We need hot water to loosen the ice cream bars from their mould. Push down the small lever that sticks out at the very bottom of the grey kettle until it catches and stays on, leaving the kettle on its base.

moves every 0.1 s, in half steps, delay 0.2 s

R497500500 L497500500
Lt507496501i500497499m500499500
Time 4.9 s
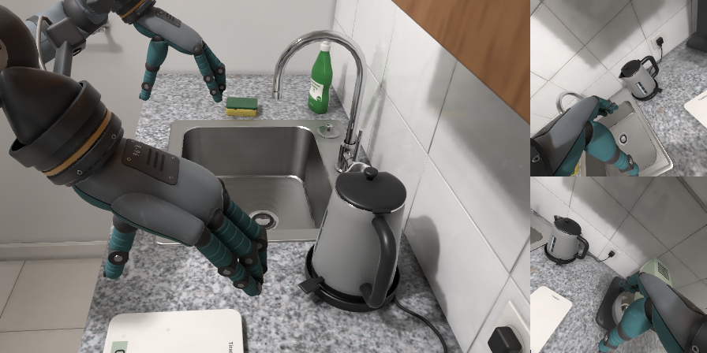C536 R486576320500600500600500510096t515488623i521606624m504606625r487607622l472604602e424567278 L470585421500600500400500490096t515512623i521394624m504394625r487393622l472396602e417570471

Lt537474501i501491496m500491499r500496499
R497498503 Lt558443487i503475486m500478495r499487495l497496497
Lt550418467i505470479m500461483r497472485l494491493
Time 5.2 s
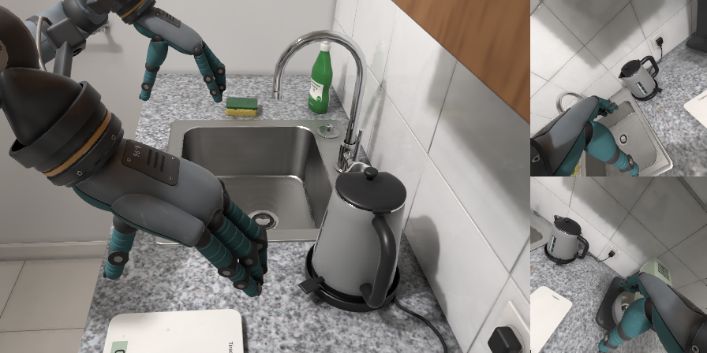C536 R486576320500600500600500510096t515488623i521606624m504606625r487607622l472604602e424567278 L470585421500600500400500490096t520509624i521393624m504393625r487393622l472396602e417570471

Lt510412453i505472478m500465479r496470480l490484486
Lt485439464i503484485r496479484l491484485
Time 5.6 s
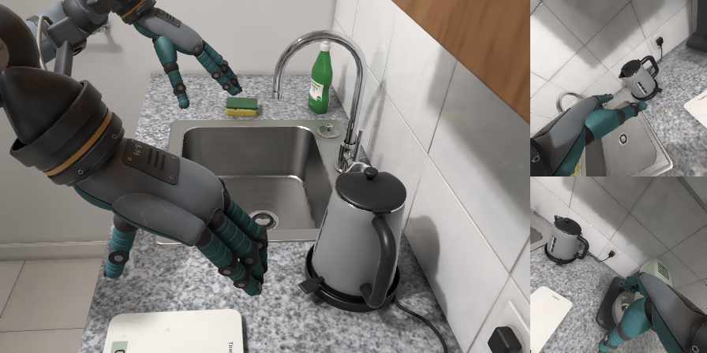C536 R486576320500600500600500510096t515488623i521606624m504606625r487607622l472604602e424567278 L470585421500600500400500490044t576416585i526362603m504352608r484363605l465386595e417570471

Lt495506506i493527521m500520515r500511509l499501501
Lt492521512i491559528m500575520r502551521l502523512
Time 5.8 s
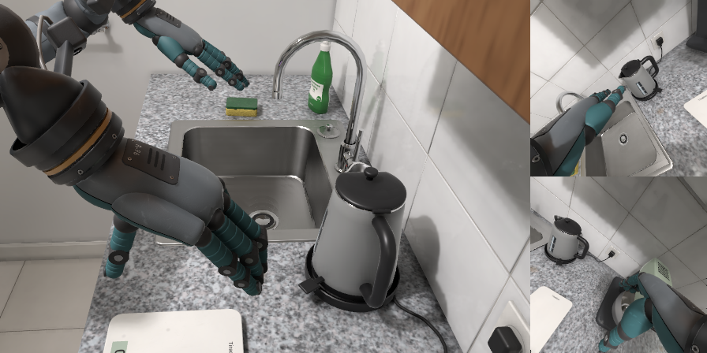C536 R486576320500600500600500510096t515488623i521606624m504606625r487607622l472604602e424567278 L470585421500600500400500490032t561400576i527359600m504348603r483358600l462381591e417570471

Lt482535511i493579519m502602485r506590499l510562506
Lt470544500i497562506m502580455r507585459l515575477
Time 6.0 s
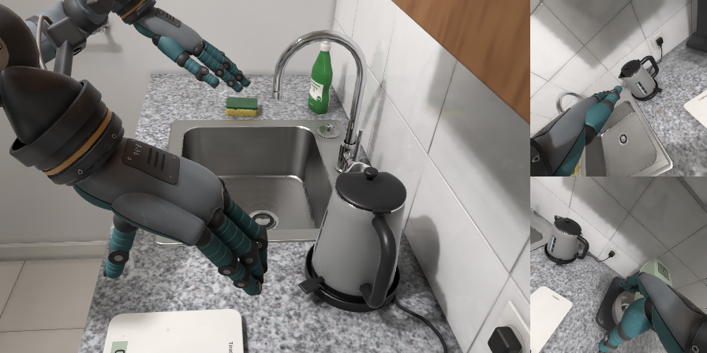C536 R486576320500600500600500510096t515488623i521606624m504606625r487607622l472604602e424567278 L470585421500600500400500490020t558403581i522374614m504361614r483365607l461383592e417570471

L497498503t471537493m503534454r504549450l512551457
Lt481523493i500510498m501506478r502512468l508518466
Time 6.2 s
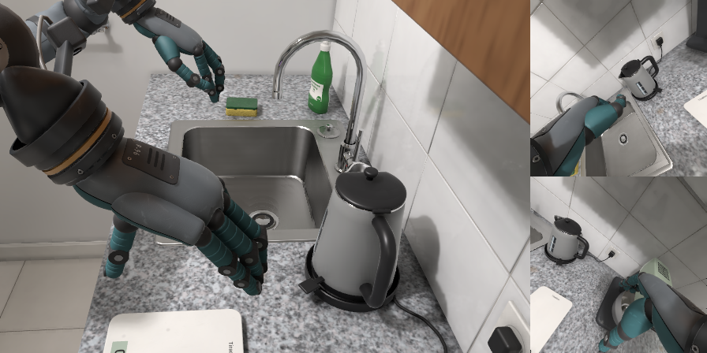C536 R486576320500600500600500510096t515488623i521606624m504606625r487607622l472604602e424567278 L470585421500600500400500490000t546425589i516428629m504441610r488432614l468428604e417570471

Lt493508497
L497500500t497503498i500502499m500500498r500500495l501500495
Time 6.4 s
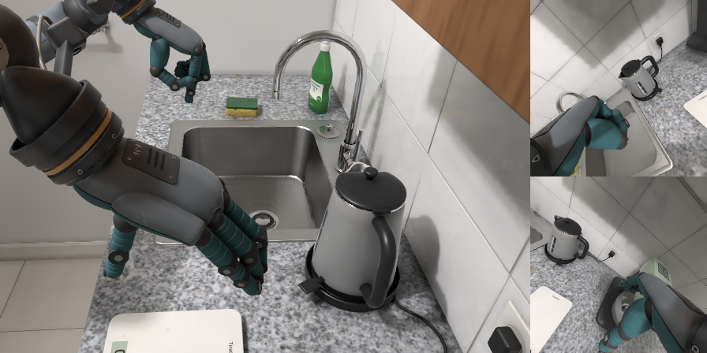C536 R486576320500600500600500510096t515488623i521606624m504606625r487607622l472604602e424567278 L470585421500600500400500490000t527450584i517445627m506456578r490460574l476461569e417570471

L505508490500498497500t498502498i501505498m500500499r500500496l500499496
L516520476502498493500
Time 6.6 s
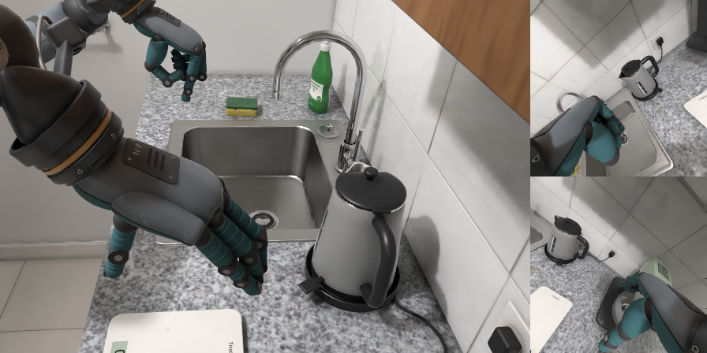C536 R486576320500600500600500510096t515488623i521606624m504606625r487607622l472604602e424567278 L470585421500600500400500490000t523454582i516447626m506456575r490460570l478462563e417570471

R497500500 L532532461502496490500i500502500
L544542448502494487500i500501500
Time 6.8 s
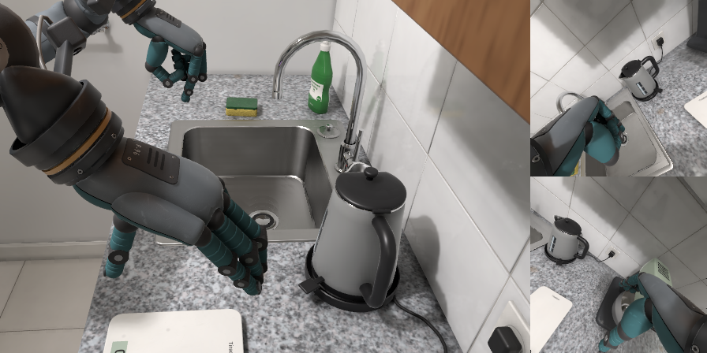C536 R486576320500600500600500510096t515488623i521606624m504606625r487607622l472604602e424567278 L471587420501600500401501489000t522455581i517450625m506456575r490460567l478461560e418570470

L553550439503492483500
L556556437505490482500
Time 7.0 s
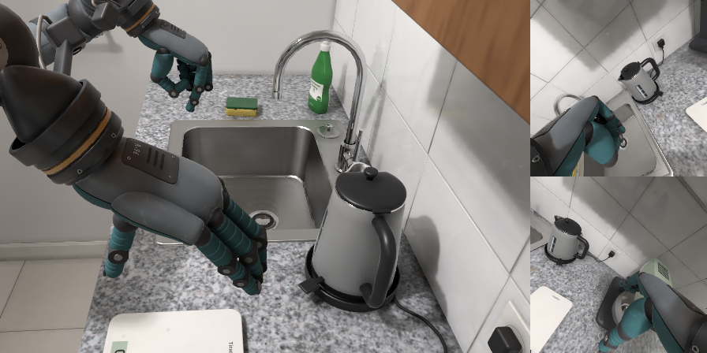C536 R486576320500600500600500510096t515488623i521606624m504606625r487607622l472604602e424567278 L476591415505600501401505488000t521456580i517451625m506456574r490460566l478461560e422572466

L557558438503490483500
L557560441502492482500i500501500
